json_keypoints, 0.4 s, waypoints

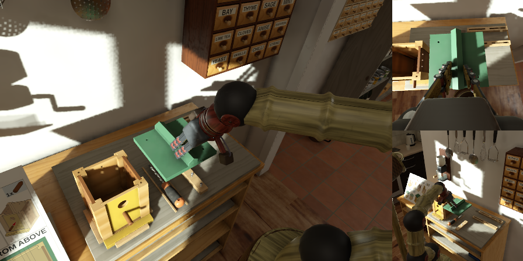R 459 46 234, 49 -13 -86, -24 -97 1, 31. Base. Camera 169 435 739, 41 -62 -67, -78 -62 10
{"arm": {"points": [400.3, 61.7, 337.3, 465.5, 70.9, 233.8, 453.3, 21.1, 234.3]}, "base": [0.0, 0.0, 0.000]}

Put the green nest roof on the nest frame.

{"arm": {"points": [444.4, 219.7, 375.0, 511.3, 223.3, 273.4, 501.8, 184.6, 273.6]}, "base": [0.0, 0.1, 0.000]}
